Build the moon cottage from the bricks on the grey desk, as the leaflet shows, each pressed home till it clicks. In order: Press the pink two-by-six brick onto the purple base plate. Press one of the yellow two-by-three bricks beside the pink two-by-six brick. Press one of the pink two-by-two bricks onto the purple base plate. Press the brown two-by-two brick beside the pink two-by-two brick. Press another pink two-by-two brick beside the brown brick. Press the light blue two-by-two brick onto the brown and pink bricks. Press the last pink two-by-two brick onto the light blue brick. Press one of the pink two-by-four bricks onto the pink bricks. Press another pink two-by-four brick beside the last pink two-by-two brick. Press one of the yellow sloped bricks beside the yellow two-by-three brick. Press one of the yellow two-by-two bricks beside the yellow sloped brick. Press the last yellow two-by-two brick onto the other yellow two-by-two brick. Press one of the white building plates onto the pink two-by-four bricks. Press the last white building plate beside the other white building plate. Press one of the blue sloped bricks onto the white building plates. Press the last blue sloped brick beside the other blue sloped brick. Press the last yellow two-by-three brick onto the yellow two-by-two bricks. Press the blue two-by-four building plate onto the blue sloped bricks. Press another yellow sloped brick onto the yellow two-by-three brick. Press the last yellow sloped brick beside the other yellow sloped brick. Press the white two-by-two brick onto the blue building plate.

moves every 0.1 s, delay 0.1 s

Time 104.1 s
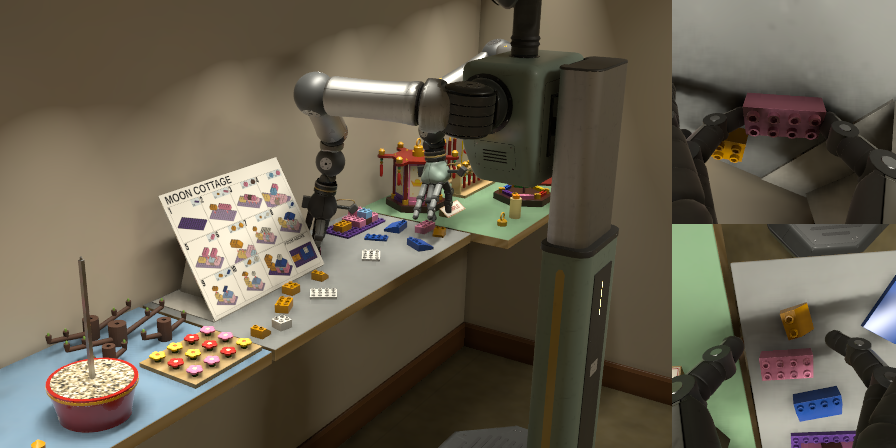C518 R574685842514598489444499417069t500456645i523603629m500543647r477603629e617582890 L486694802483598499508500400057t500537645i523411640m500463646r477414642e490583742

L502487501501508500500
L503483504500516500500
L507483514500523500500i500503502e504486507
L512486523500529500500i500504502e507486513
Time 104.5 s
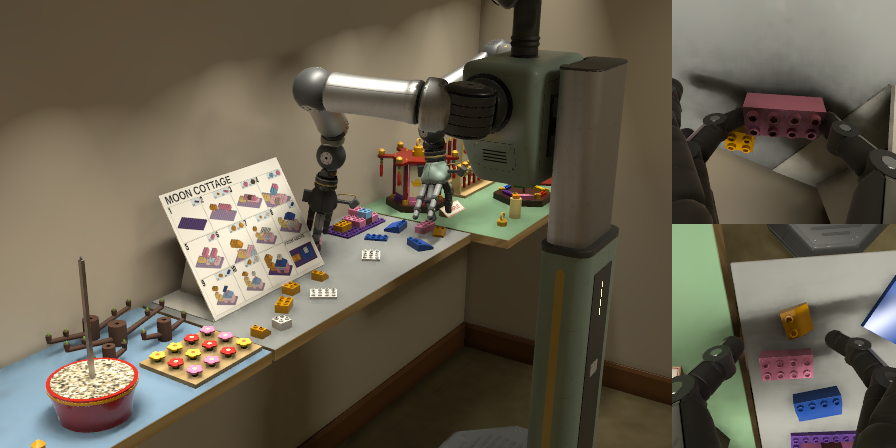C518 R574685842514598489444499417069t500456645i523603629m500543647r477603629e617582890 L487689803483598502495501400057t500537645i523415642m500463646r477415643e490580741

R501500500 L516489528500533500500e509489517
L516492530500533500500e510492518
L516493531500533500500e511493519
L516493530501532500500i500502501e511496519
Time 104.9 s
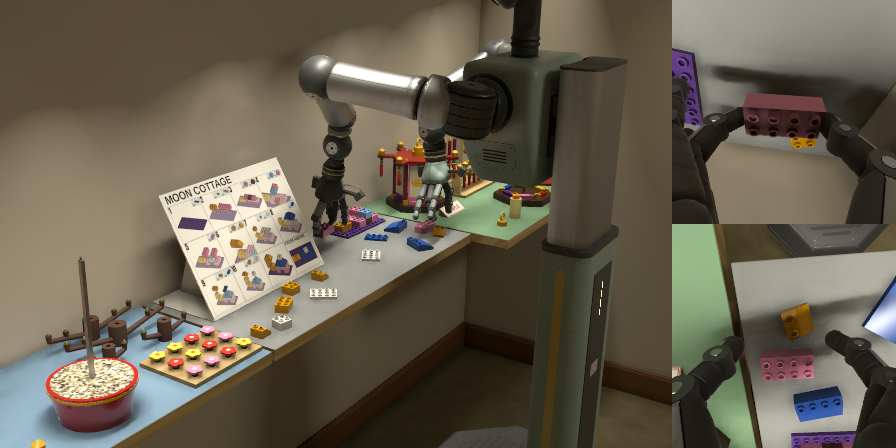C518 R574685842514598489444499417069t500456645i523603629m500543647r477603629e617582890 L494684817486598510445501417057t500537645i523419644m500463646r477415643e494573749

L516493530501532500500e512495519
L516494530500532500500
L515494530500532500500
L516493531501533500500
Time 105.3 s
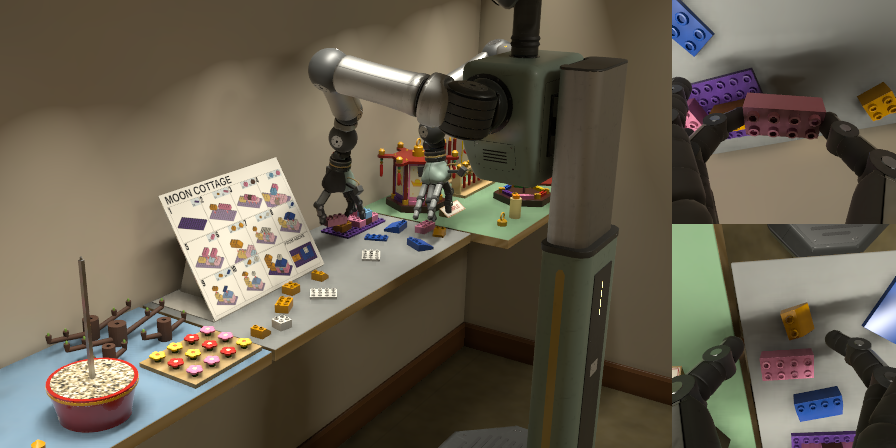C518 R574685842514599489444499417069t500456645i523603629m500543647r477603629e617582890 L500682830491598515415501447057t500537645i523421645m500463646r477415643e499571756

L516493531501533500500
L516494530500533500500
L515495529500533500500e520508524
L514496528501533500500e518513521
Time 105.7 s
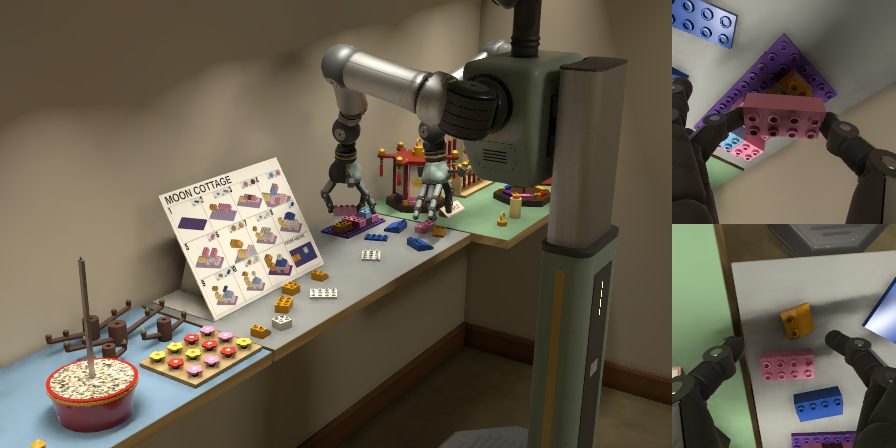C518 R574685842514598489444499417069t500456645i523603629m500543647r477603629e617582890 L507680844500598518400501494057t500537645i523421645m500463646r477415643e506571765

L511499522501532500500e517516519
L509500517500531500500e516519518
L506502510500527500500e513518514
L503503504501519500500
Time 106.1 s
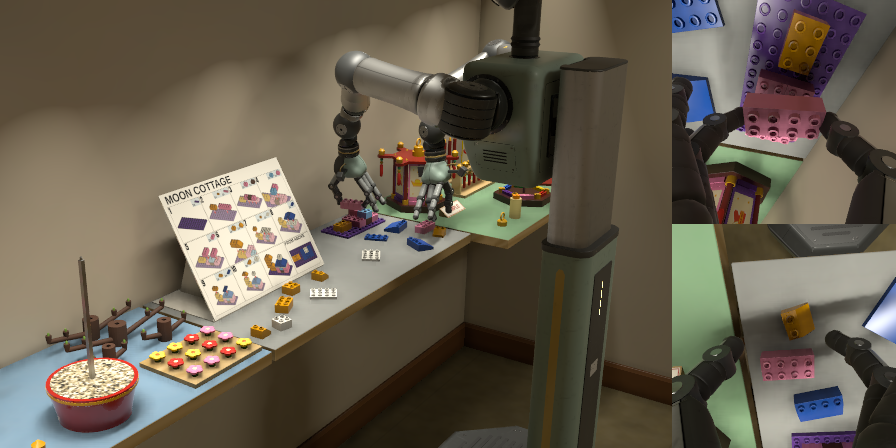C518 R574685842513599489444499417069t500456645i523603629m500543647r477603629e617582890 L512679855509598515411501546057t500537645i523421645m500463646r477415643e515578775

L501502500501511500500
L500499499
hold
hold
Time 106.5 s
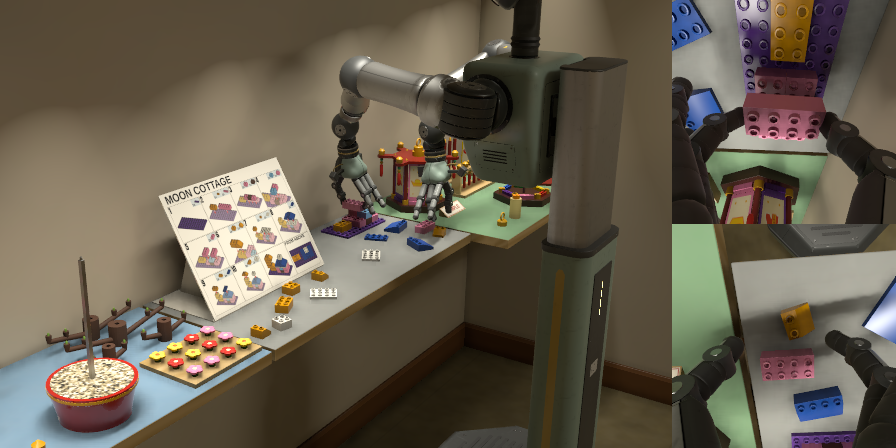C518 R574685842513599489444499417069t500456645i523603629m500543647r477603629e617582890 L512680856511598514419501559057t500537645i523421645m500463646r477415643e516579776

hold
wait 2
L500500497
hold
L501499498499500500500
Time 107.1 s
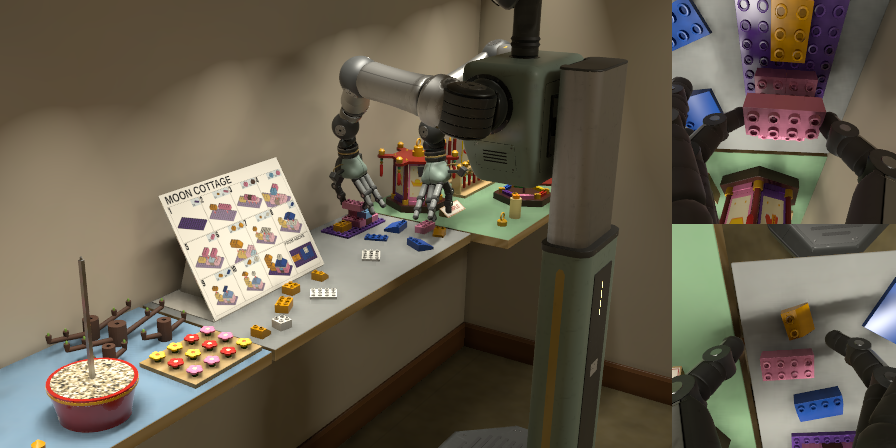C518 R574685842513598489444499417069t500456645i523603629m500543647r477603629e617582890 L512681856511598514419501558057t500537645i523421645m500463646r477415643e515579775

hold
hold
L500501498501500501500
L499504498501499501500
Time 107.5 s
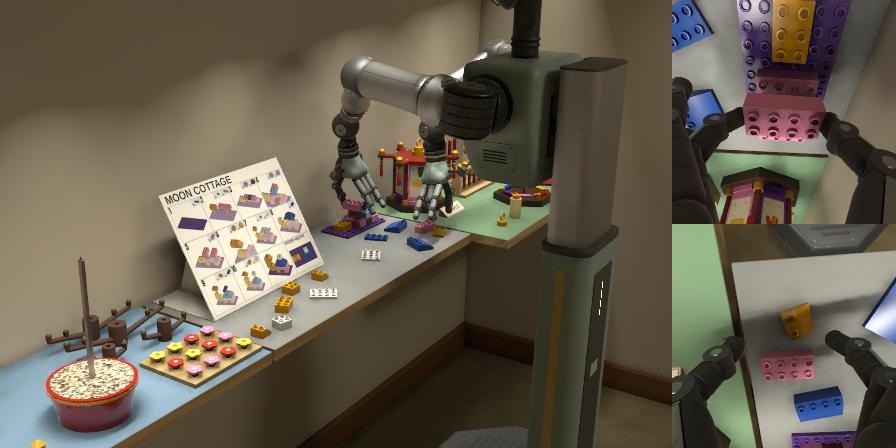C518 R574685842513598489444499417069t500456645i523603629m500543647r477603629e617582890 L513681856511598514419501558057t500537645i523421645m500463646r477415643e516579776

L499507498e500512502
L501509498e501516502
L501510499e503512504
L501508500e505508505
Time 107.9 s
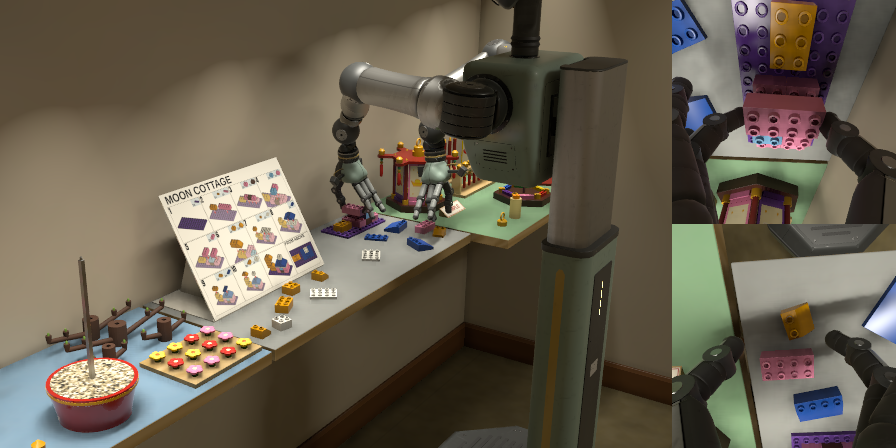C518 R574685842514598489444499417069t500456645i523603629m500543647r477603629e617582890 L512685856511598514418501558057t500537645i523421645m500463646r477415643e515583776

L501505500e505507504
L502505498
L501505498
L500507498
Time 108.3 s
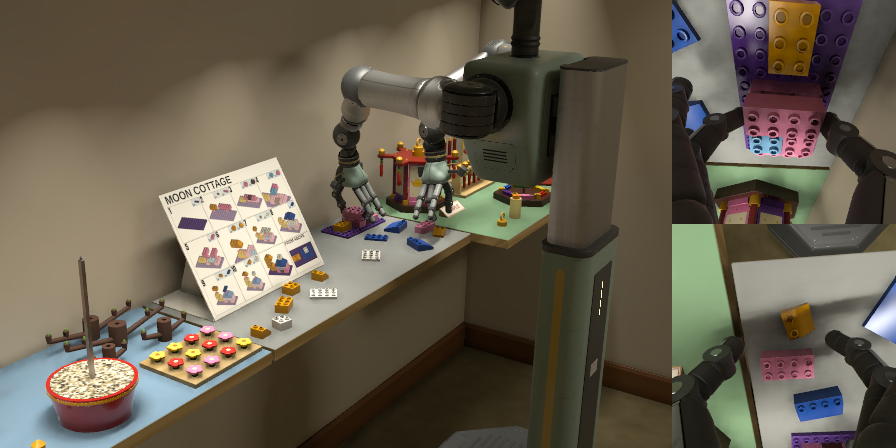C518 R574685842513599489444499417069t500456645i523603629m500543647r477603629e617582890 L512687856510598514418500557057t500537644i523421645m500463646r477415643e516585777

L501510499
L501512499
L501512498
hold
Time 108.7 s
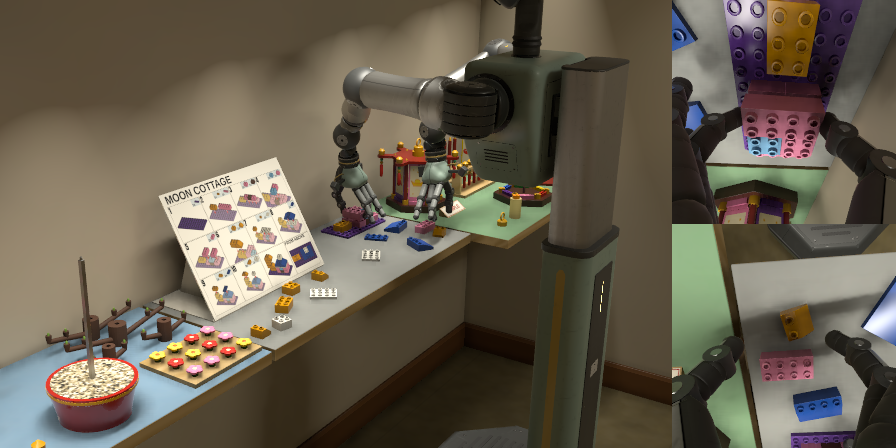C518 R574685842513599489444499417069t500456645i523603629m500543647r477603629e617582890 L512688856510598515418500557056t500536644i523421645m500462646r477415643e517586777

L501508498
L501505498
L501505498
hold
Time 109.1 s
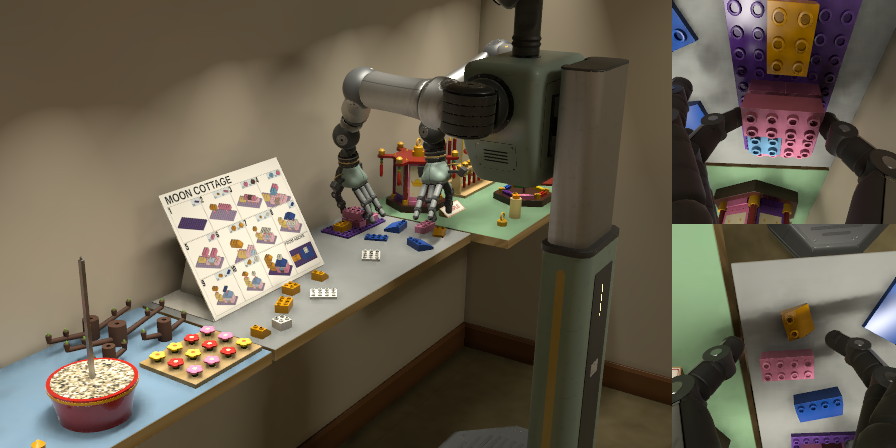C518 R574685842514598489444499417069t500456645i523603629m500543647r477603629e617582890 L512688856510598514418500557056t500536644i523421645m500462646r477415643e517586777

hold
L501502498
L501499498
L500498498
L500497498499500500500
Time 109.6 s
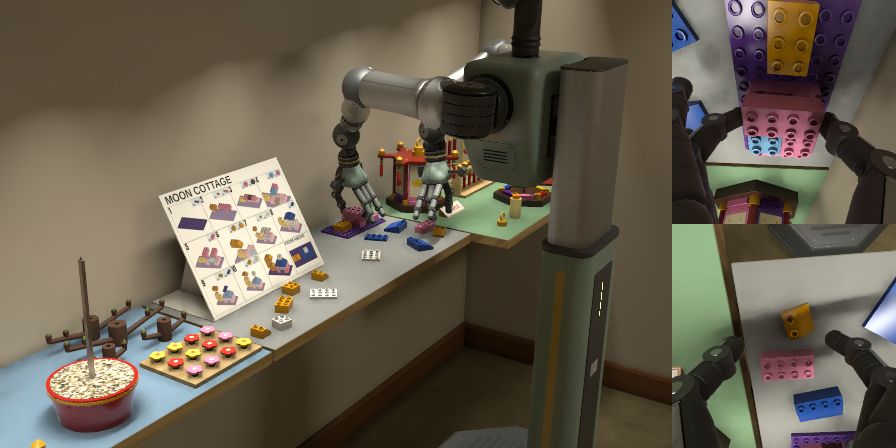C518 R574685842514598489444499417069t500456645i523603629m500543647r477603629e617582890 L512687856510598514418500557057t500536644i523421645m500463646r477415642e517585777

hold
hold
hold
hold
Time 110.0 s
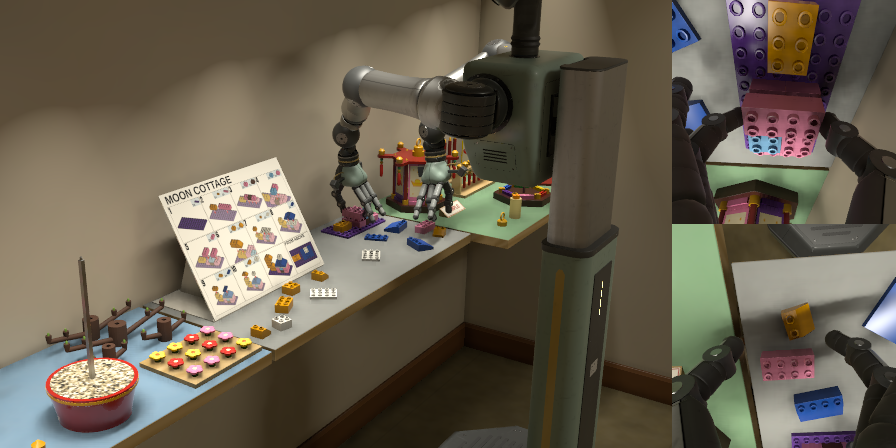C518 R574685842513599489444499417069t500456645i523603629m500543647r477603629e617582890 L512687856510599513418501557057t500537644i523421645m500463646r477415642e517585777

L500500499
L500502499501500500500
L501505499
L501507498
L501509498
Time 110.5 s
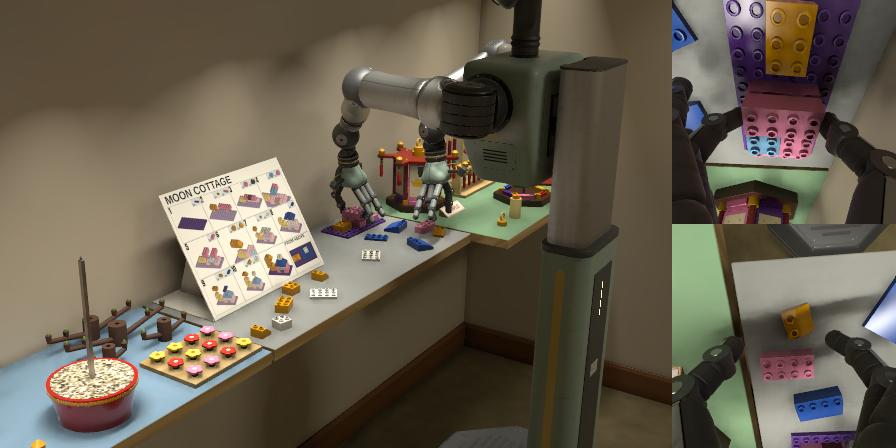C518 R574685842513599489444499417069t500456645i523603629m500543647r477603629e617582890 L512688856510598514418501557057t500536644i523421645m500462646r477415642e517585777

L501511499
L501511498
hold
L501505498
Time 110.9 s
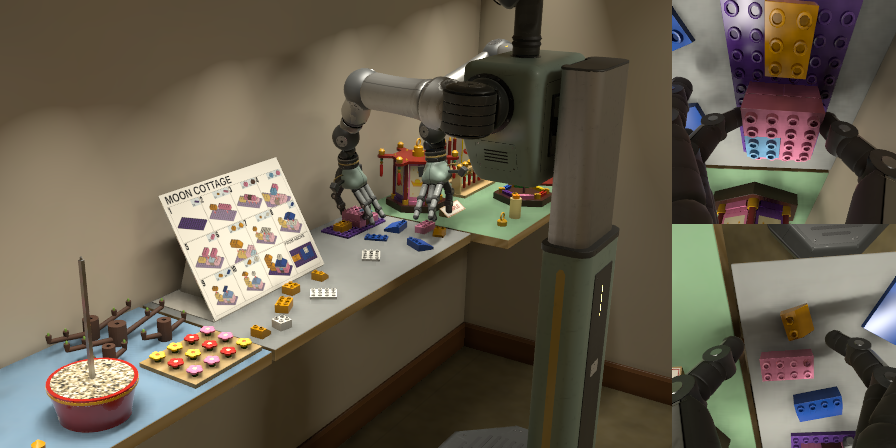C518 R574685842513599489444499417069t500456645i523603629m500543647r477603629e617582890 L512689856510598514418500557057t500536644i523421645m500462646r477415642e518587777

L501502498
L501502498
hold
hold
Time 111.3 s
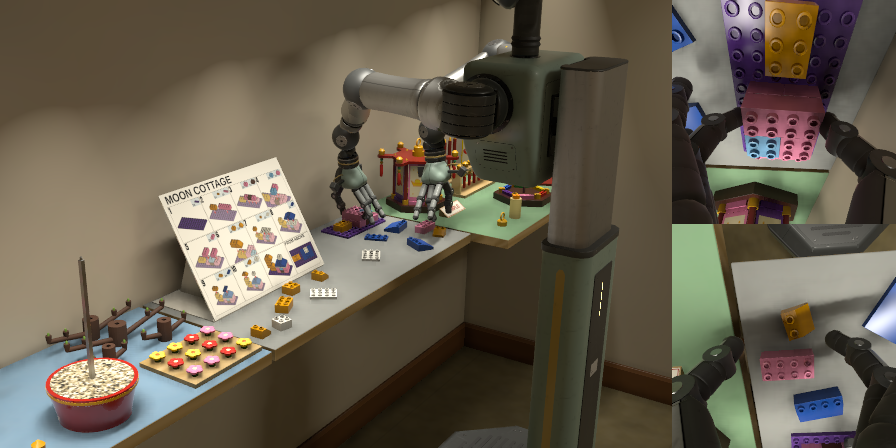C518 R574685842514598489444499417069t500456645i523603629m500543647r477603629e617582890 L512688856510598514418501557057t500536644i523421645m500462646r477415642e517586777

L500501498t500481496m500530493r500498499
L500499498t500499500m500500501r500499500
L500497498t500501500
L501495498m500500499
L501491498t500501500m500501500r500501500
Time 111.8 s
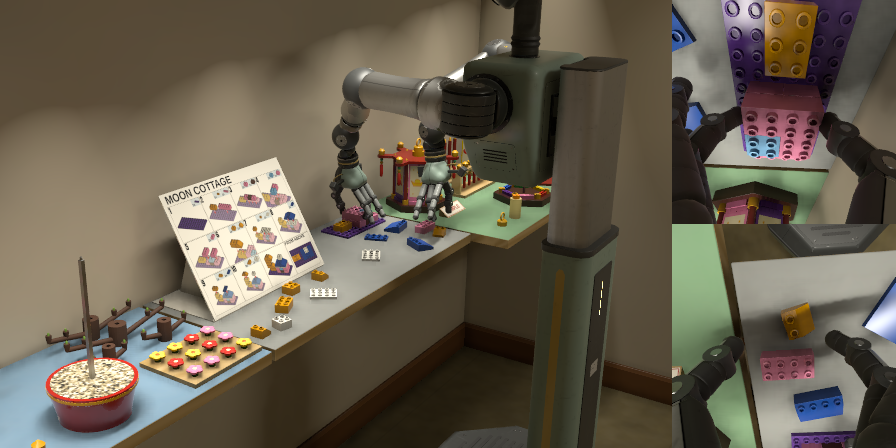C518 R574685842514598489444499417069t500456645i523603629m500543647r477603629e617582890 L512688856511598514418501557060t500538644i523421645m500460647r477414642e517586777

L500488498t500501500i500498499m500500499r500500501
L500488498t500506500i500496498m500497500r500498499
L501490498i500487492m500496500r500490493
L505494496499499503500i500483490m500497500r500492495
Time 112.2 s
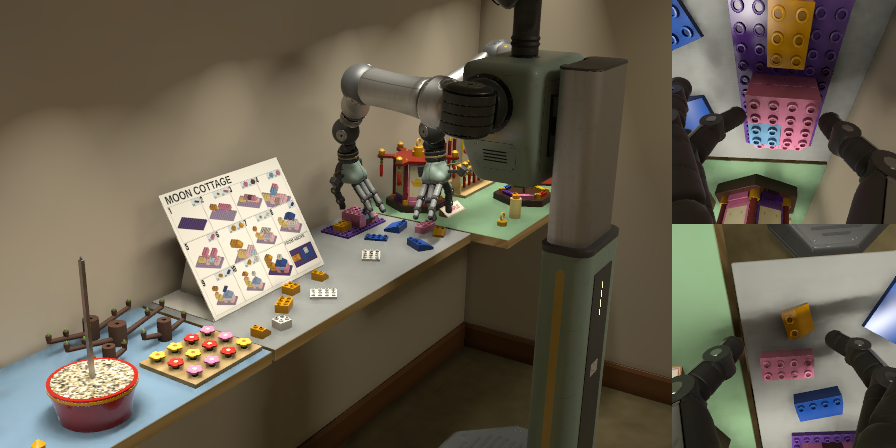C518 R574685842513599489444499417069t500456645i523603629m500543647r477603629e617582890 L512684856510598514418500557062t500539644i523420644m500460646r477414642e516583776

L510498492498499506500i500484489r500488491
L518500487497499509500i500488491
L522501484496499510500i500493494r500494495
L518501487496500509500i500495496r500495496
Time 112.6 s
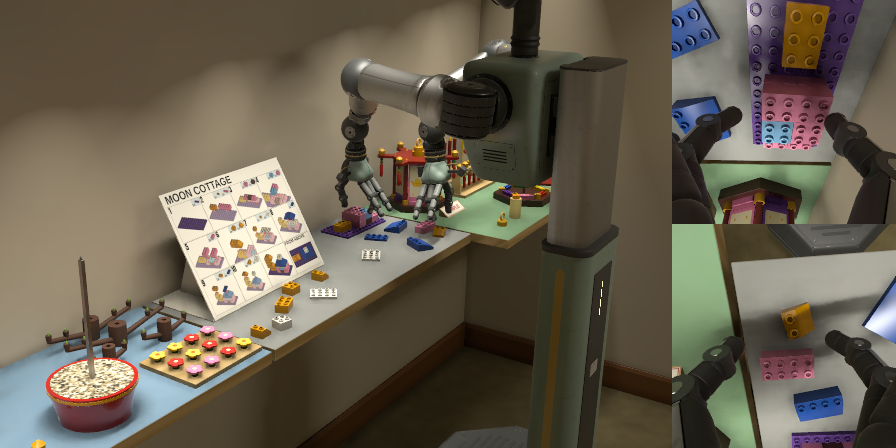C518 R574685842514598489444499417069t500456645i523603629m500543647r477603629e617582890 L516683853502599511418495557070t500544644i523402633m500457646r477403634e517580777

L511502491497500507500r500496496
L505505496e506508505
L501507498499500501500e502513503
L500509498
